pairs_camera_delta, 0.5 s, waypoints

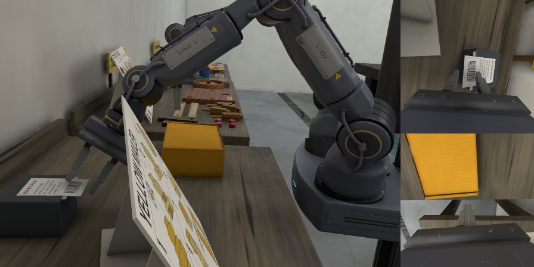R -73 -88 1190, 1 97 25, -100 2 -1, 0. L -231 95 721, -53 85 -5, -82 -53 -23, 39. Base. Camera 394, 5 -96 -29

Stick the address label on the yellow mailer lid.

R: position x=+0 y=+0 z=+0 | L: position x=-9 y=-22 z=-6 rotation rx=+0.0 ry=+0.0 rz=-0.1 | base forward=+0 left=+0 turn_left=+0.0
